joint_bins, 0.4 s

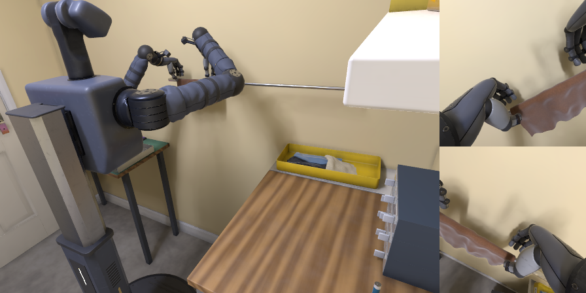R joints 89 24 -60 80 56 -93 52, 660 -101 515, 1 11 -99, 100 -6 0, 32, tips 15 24 124, 21 70 125, 4 70 126, -13 70 122, -28 72 109. L joints 62 12 -29 99 18 -92 34, 663 90 514, 37 -13 -92, -93 2 -37, 31, tips 15 -24 124, 21 -70 125, 4 -70 125, -12 -71 122, -27 -73 109. Torso joints 811. Base. Camera -474 -740 768, 79 43 -44, 45 -89 -8

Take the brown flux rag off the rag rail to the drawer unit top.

121 131 125 134 125 134 131 84 128 128 128 128 128 128 128 128 128 128 128 128 128 128 128 121 129 126 125 125 138 128 83 128 128 128 128 128 128 128 128 128 128 128 128 128 128 128 128 128 128 128
